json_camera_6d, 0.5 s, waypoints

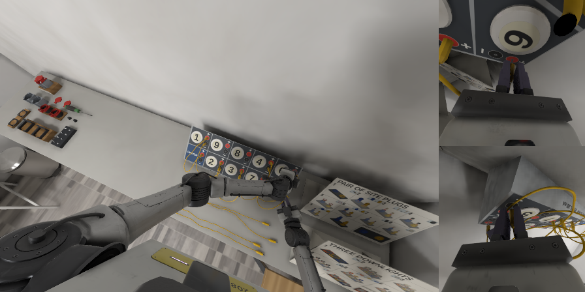R 333 277 777, 1 -67 74, -86 37 35, 11. L 352 138 731, 67 -19 71, 5 -95 -30, 11. Base. Head 20 69. Camera 913, 0 -36 -93
{"right": {"position": [0.333, 0.277, 0.777], "rotation": [0.513, 0.644, 0.568, -0.858, 0.375, 0.351], "gripper": 0.011}, "left": {"position": [0.352, 0.138, 0.731], "rotation": [-0.737, -0.234, 0.634, 0.046, -0.954, -0.298], "gripper": 0.011}, "base": [0.000, 0.000, 0.000], "head": [0.350, 1.202]}

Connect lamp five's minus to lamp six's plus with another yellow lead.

{"right": {"position": [0.335, 0.275, 0.785], "rotation": [0.513, 0.650, 0.561, -0.858, 0.371, 0.356], "gripper": 0.000}, "left": {"position": [0.354, 0.136, 0.739], "rotation": [-0.740, -0.232, 0.631, 0.049, -0.955, -0.293], "gripper": 0.000}, "base": [0.000, 0.000, 0.000], "head": [0.353, 1.202]}
